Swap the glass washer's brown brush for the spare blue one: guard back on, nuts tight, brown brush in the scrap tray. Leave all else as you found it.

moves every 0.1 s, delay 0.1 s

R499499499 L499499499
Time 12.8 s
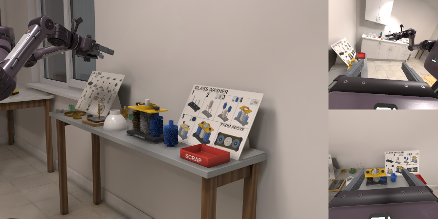C511 R441517645575532558562495422110e366539551 L405524749537509408408488462110e303530792

R499498499 L499498499
R499494499e500493500 L498494499e502494500
R499488500e500487500 L498487500e501487500
R498482500e500482500 L498482500e502482500
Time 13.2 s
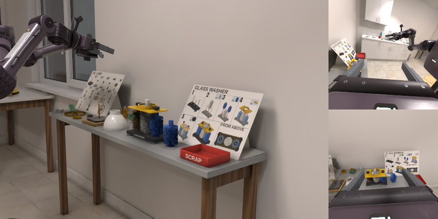C511 R441514645575532558562495422110e366536551 L405521749537509408408488462110e303527792

R498478499e501477499 L499479499e502479500
R498474499e503473498 L499474499e503478500
R499475499e503474499 L498475499e503479500
R499476500e502475499 L499476499e502478500
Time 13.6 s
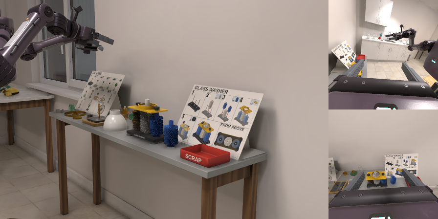C511 R441504645575532558562495422110e366525550 L405511749537509408408488462110e303517792

R499478500e501477499 L499478499e502479500
R499480499e500480500 L498481500e502480500
R498480499e499480500 L498481500e502480500
R498479500e500478499 L499479499e502479500
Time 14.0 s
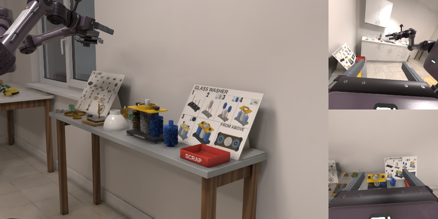C511 R441494645575532558562495422110e366516550 L405502749537509408408488462110e303508792

R499479500e501478499 L499478499e502479500
R499479499e501478499 L498479499e502480500
R499479499e500478499 L498479499e502480500
R498480499e500479500 L499480499e502480500
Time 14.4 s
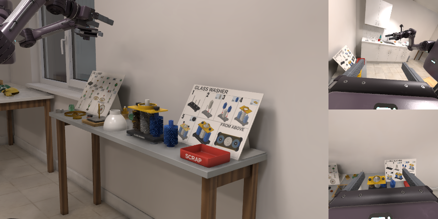C511 R441485645575532558562495422110e367507550 L405492749537509408408488462110e303499792

R498481500e500480500 L499481499e502480500
R499480500e501479500 L498480500e502480500
R499479499e501478500 L498479500e502480500
R498480499e500479499 L499480499e503480500
